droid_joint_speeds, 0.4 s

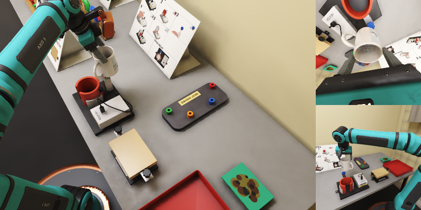R joints -63 -16 106 -19 82 68, 334 382 261, 35 -1 -94, 5 100 1, 80. Camera 344 -357 867, 15 58 -80, 96 -29 -2

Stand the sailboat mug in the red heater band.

[-0.36, 0.02, 0.04, -0.01, 0.38, 1.22, 0.36]
